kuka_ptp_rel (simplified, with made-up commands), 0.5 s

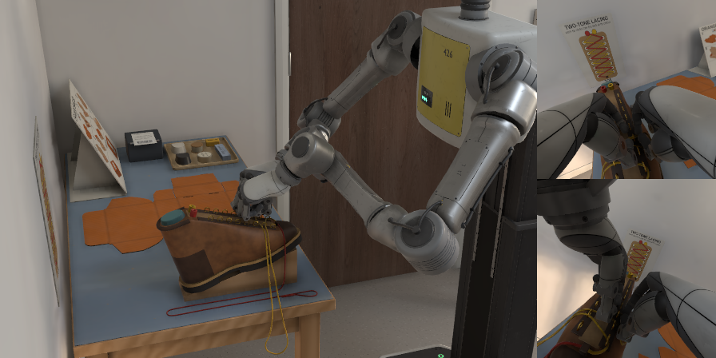R joints 29 35 -64 117 -18 -65 88, 592 -38 170, 40 30 -87, 91 1 42, 0, tips 18 43 122, 20 56 124, 7 49 68, -11 47 60. L joints 40 30 -60 116 14 -77 87, 591 -13 177, 4 -36 -93, -100 -1 -4, 4, tips 17 -36 122, 18 -65 124, 7 -47 80, -11 -44 71. Torso joints 831. Base. Camera 941 1406 935, -24 -88 -41, -96 27 -2

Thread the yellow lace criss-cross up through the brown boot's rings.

R: PTP_REL {A1 0.07, A2 -0.45, A3 -0.08, A4 -0.11, A5 -0.10, A6 -0.30, A7 -0.12}
R: SET_thumb({thumb_x 0.0, thumb_y 0.1, thumb_z -1.0})
R: SET_index({index_x 0.0, index_y 0.9, index_z 0.4})
L: PTP_REL {A1 -0.35, A2 -0.34, A3 -0.26, A4 -0.77, A5 -0.55, A6 0.64, A7 -0.06}
L: GRIP(3.4)
